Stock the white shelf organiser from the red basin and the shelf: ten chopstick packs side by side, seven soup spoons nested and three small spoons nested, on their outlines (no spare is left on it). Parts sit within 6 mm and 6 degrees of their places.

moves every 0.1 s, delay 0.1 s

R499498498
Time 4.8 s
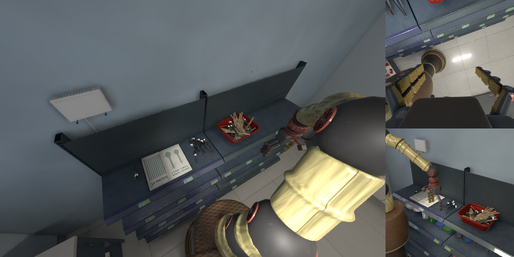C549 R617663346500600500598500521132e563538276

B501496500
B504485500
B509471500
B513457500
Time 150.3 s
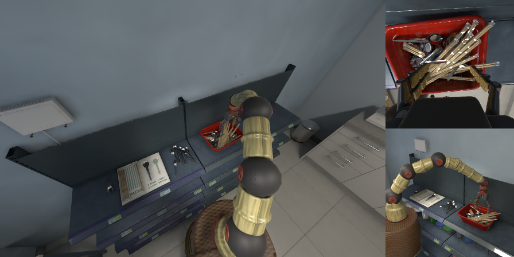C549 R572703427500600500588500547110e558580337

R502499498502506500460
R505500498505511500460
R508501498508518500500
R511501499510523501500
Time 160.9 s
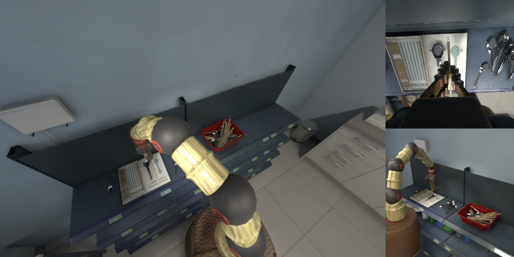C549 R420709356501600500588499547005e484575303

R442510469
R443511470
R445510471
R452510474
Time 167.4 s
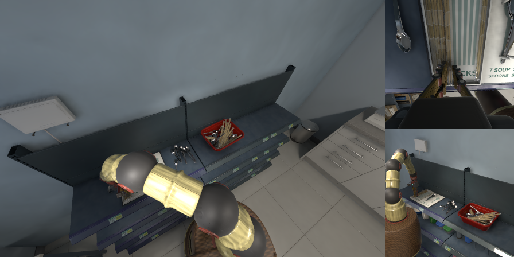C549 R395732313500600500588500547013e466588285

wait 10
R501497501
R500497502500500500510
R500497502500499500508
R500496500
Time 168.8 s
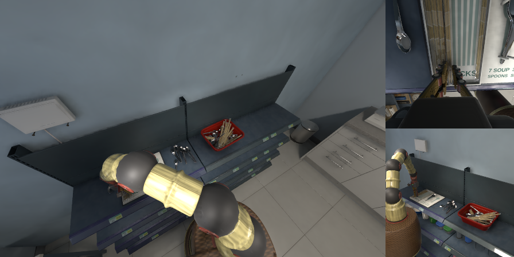C549 R395731314500600500588500547013e465588285

R501490499
R501483499
R501479499
R501481499
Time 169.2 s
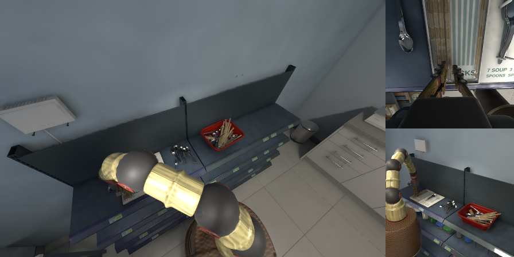C549 R395727314500600500588500548021e467585284

R502489499
hold
hold
hold
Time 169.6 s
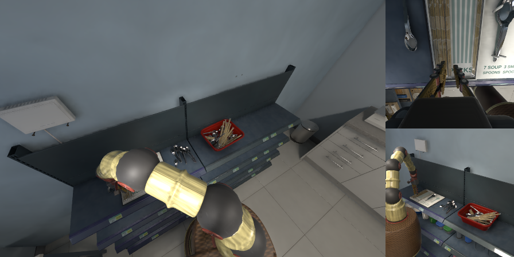C549 R395724314500600500588500548021e468584284

hold
hold
R505488500
R510480503500500500540
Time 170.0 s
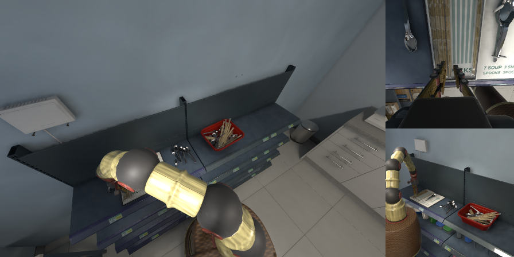C549 R395724314500600500588500548021e469583284

R522477512500502501540
R538483520500503500540
R551487528500504500540
R557490531500504500540
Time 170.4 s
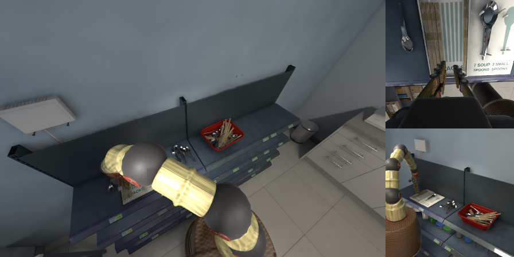C549 R406716320500600500589500545022e479574287

R560493533500504499540
R561493533500504499540
R561493533500504499540
R561492533500504499540
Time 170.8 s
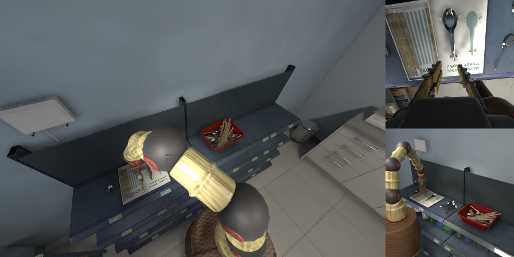C549 R430714334499600499592501540053e492567293

R561492533500504499540
R561492533501504499540
R561492534501504499535
R562493534501505499500
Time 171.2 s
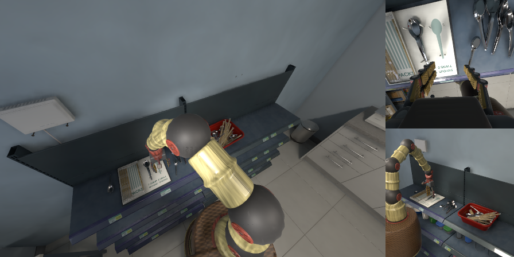C549 R455711348499600499594501534089e505562298

R562493534500505499500
R561492533500504499500
R561492534501504499500
R561493534501504499500
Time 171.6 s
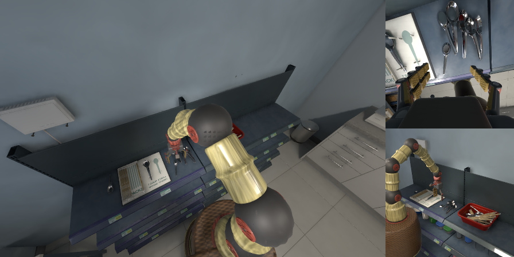C549 R479708362498600499596502528111e517560303

R561492534501504499500
R561492534500504498500
R562492534500505498500
R562493534501505499500
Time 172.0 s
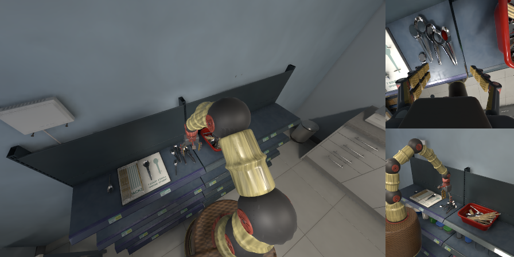C549 R504706377499600499597501522111e529560310

R562493534501504499500
R562494534501504499500
R562496534500504499500
R561498534500504499500
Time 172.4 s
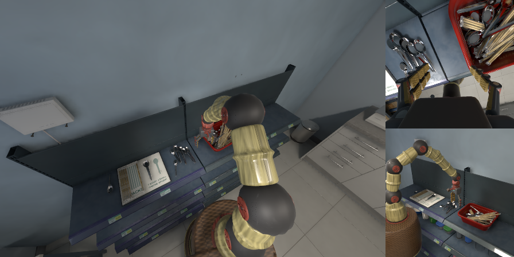C549 R529704391498600499599502516111e540563316

R561499535501504498500
R561500534501503498500
R562500534501502499500
R562501534501502499500
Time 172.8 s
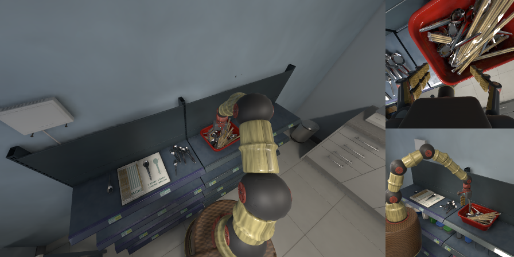C549 R554704405499600499599501511111e551569325

R561501534501502499500
R558501532501502499500
R551501529501502499500
R543500524
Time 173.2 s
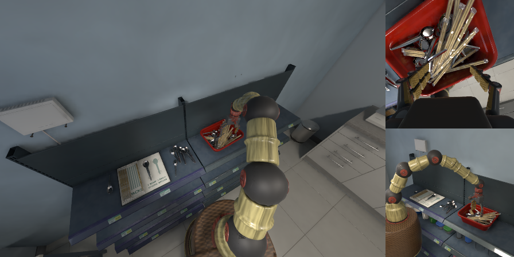C549 R578705419498600499600502508111e563579333

R531499517
R520498511501501499500
R509498504
R502498501
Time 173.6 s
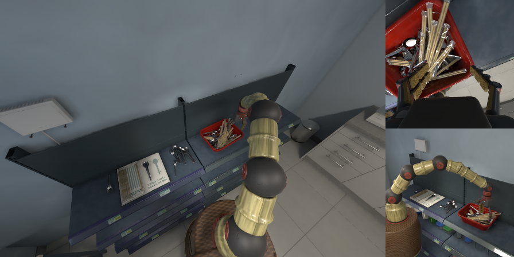C549 R590706425499600500600501507111e568584336

hold
hold
hold
hold
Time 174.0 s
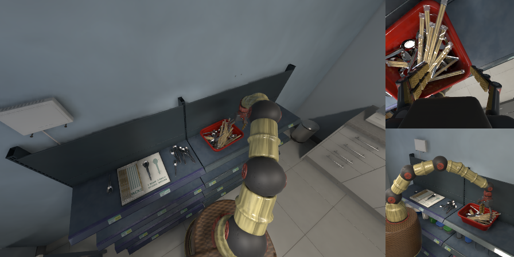C549 R591706426499600500600501507111e568584337

R497499498
Re498511504
hold
hold
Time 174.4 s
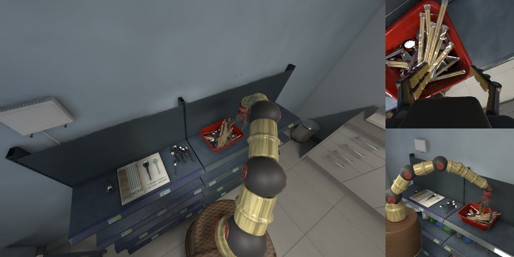C549 R590706426499600500600501507111e567585336

hold
R499499500501505502460
R497500501503511504460
R496501502505517506460
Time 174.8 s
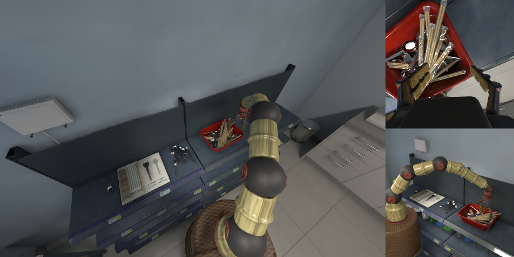C549 R590706426497600502600503499111e568585336

R495502502506522508500
R494503503508525510460
R494503503508527511460
R495502503508526510460
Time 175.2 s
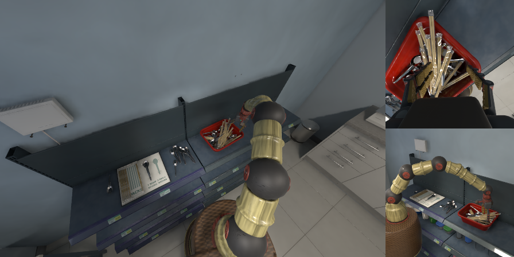C549 R588708428486598515592518466086e571583333

R495502503507523509460
R496501502505517507460
R497501501503512505460
R498499500502506502465
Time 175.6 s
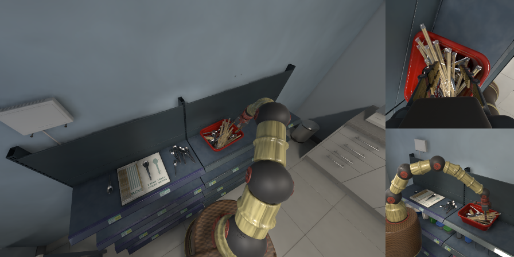C549 R586710430482595526578530445049e572582331

hold
hold
hold
hold
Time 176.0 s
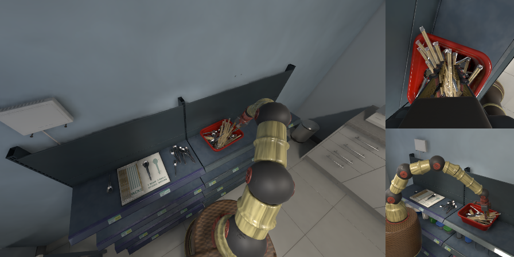C549 R586710430482595527577531444023e572582330

hold
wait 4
R499504499502500502500
R498511501504500504500
R497517503504500504500
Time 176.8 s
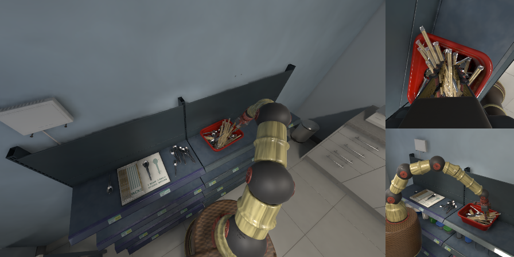C549 R586712430479593529576534445023e573584331

R497517505503500503500
R496514503
R496510502
R497503501501500500500
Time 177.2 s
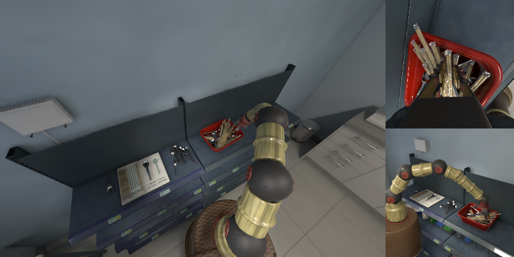C549 R584719432476592531575538445023e574589333

hold
hold
R500498498500500500477
hold
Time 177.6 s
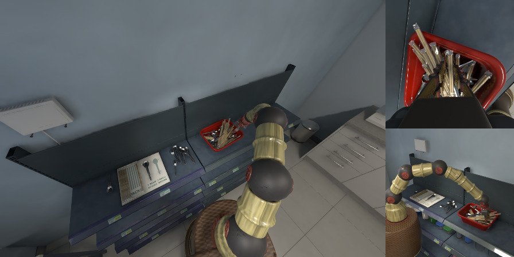C549 R584720433476592531575538446023e574589333

R499498499
hold
hold
hold
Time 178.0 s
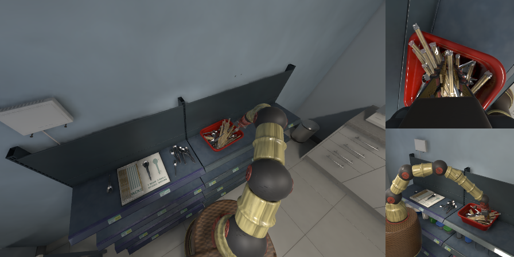C549 R584720433476592531575538446013e574589333

hold
hold
hold
hold
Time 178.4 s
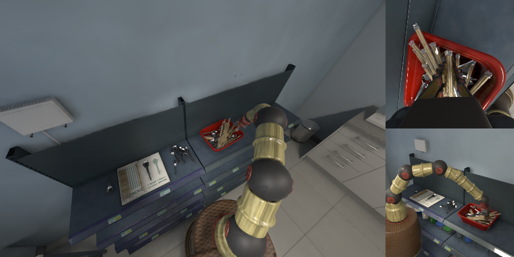C549 R584720433476592531575538446012e574589333

hold
hold
hold
R496490501
R493481503499500499500
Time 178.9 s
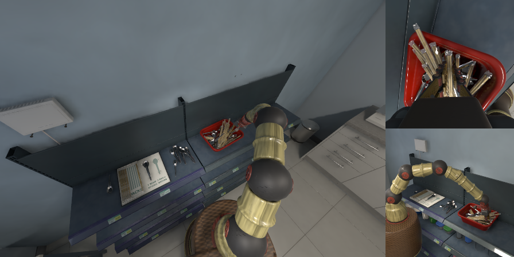C549 R584719433476592531575538446012e574589333

R494472502494500495500
R495470498487500491500
R494469496481501486500
R491471495478500483500
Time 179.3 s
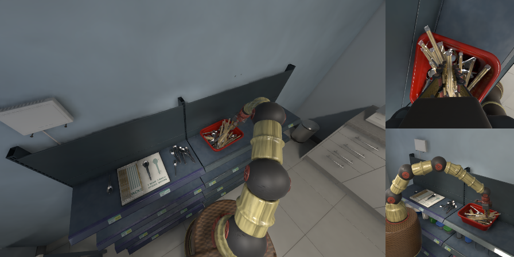C549 R582708433487598517578521441012e567583336

R480475492483490486500
R467480488491479492500
R454487483497472497500
R446492481499469499500
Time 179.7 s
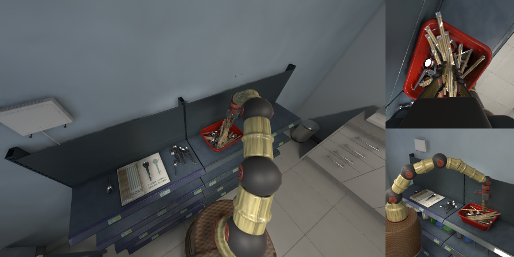C549 R570700428500600500592500461012e557579335

R442497481500468500500
R442498484500468500500
R443498484499468500500
R444498484499469500500
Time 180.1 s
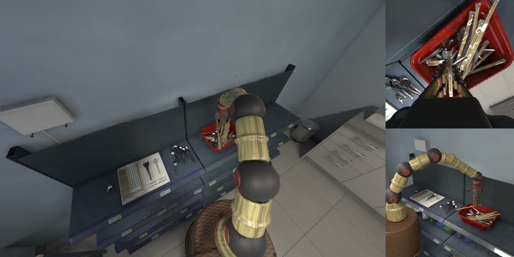C549 R546699423501600500600499507012e546574332

R448498484499471501500
R455497485500475501500
R467497489500481501500
R478497492500487501500
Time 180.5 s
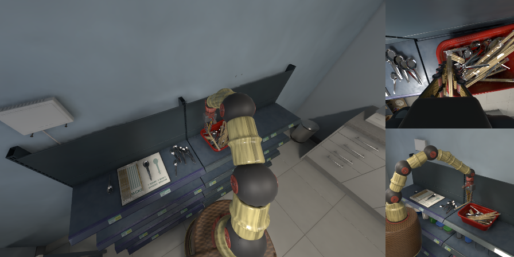C549 R528699417501600500591499542012e537571329

R490499496500493501500
hold
hold
R502498499
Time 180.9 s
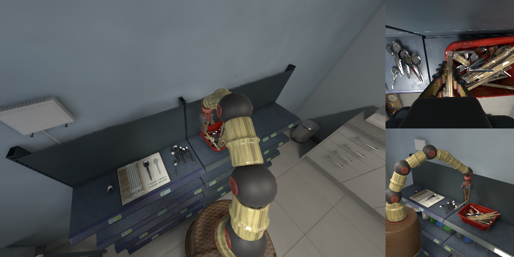C549 R525699416500600500588500548012e536571328

hold
hold
hold
R502498499
hold
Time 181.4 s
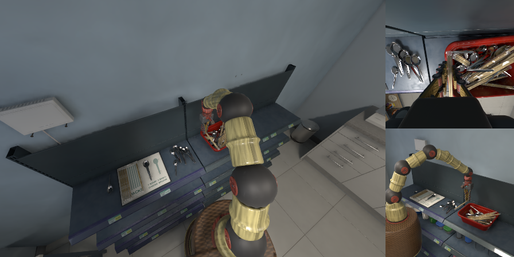C549 R525699416500600500588500548012e536571328

hold
hold
R491499494
R480501489
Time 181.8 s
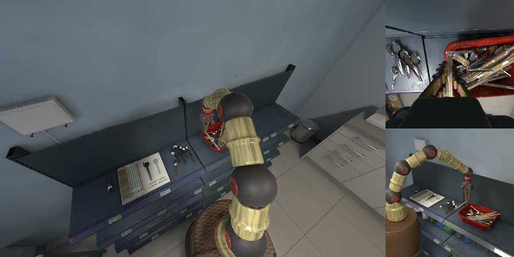C549 R525699416500600500588500547012e535571328

R467502482
R456503478
R446505473499500500500
R441507470
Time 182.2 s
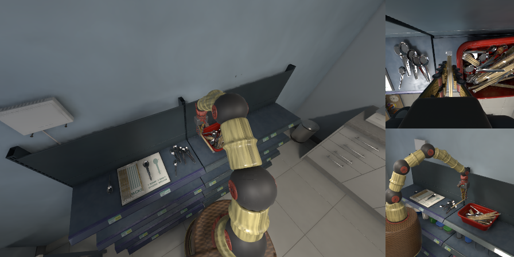C549 R509701409500600500588499547012e527569324

R438507469
R438506469
R439506468
R439506469
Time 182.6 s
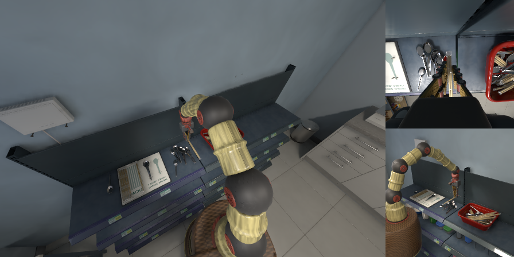C549 R484704396501600500588499547012e515569319

R439506470
R439507470
R439507469
R438506469
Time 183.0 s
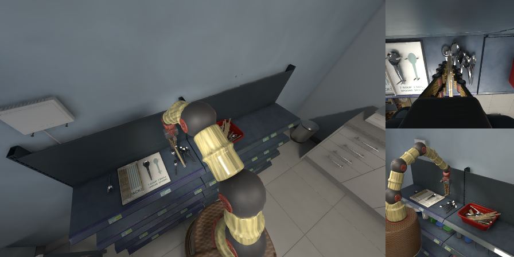C549 R458707384501600500588499547012e501572315

R438506469
R439506469
R439506469
R439505470
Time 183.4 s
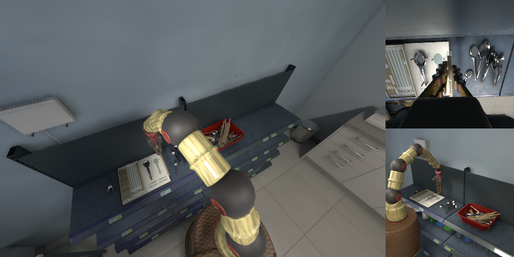C549 R432711371501600500588499547012e488577310

R439506470
R439507469
R439506469
R440506470
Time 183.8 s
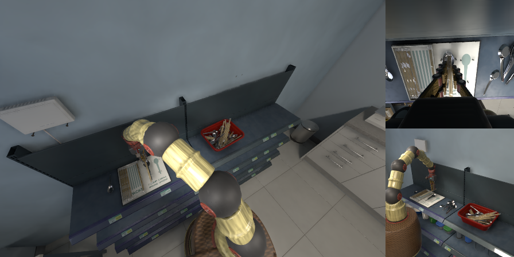C549 R406714358501600500588499547012e473586305

R446505473
R455506477
R469509484
R481514490
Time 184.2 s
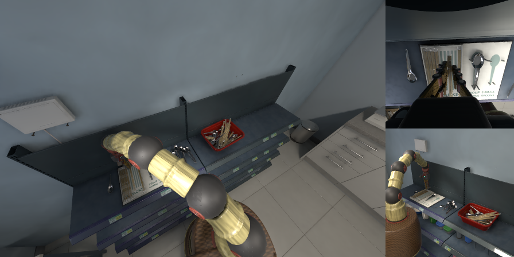C549 R385718348501600500588499548012e463596301

R492516495
R498515497
R500508499
hold
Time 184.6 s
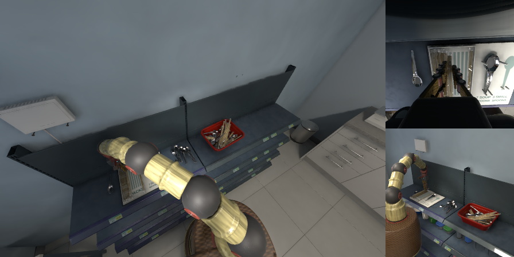C549 R381725346500600499588500547012e461602301

hold
hold
hold
hold
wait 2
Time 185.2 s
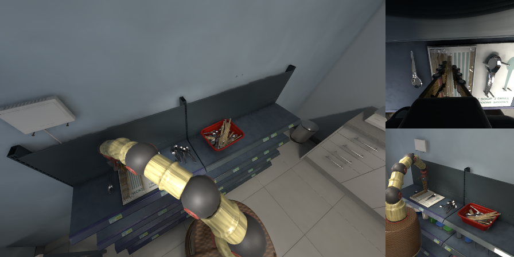C549 R381725346500600499588500547012e460602301

R503498499
hold
hold
hold
R502498500498501502500
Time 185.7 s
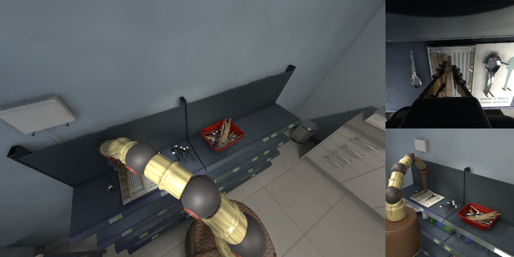C549 R381725346500600499588500547012e460602301

R502499500497501505500
R503500501496500508500
R504501501495500510500
R504501501495500511500
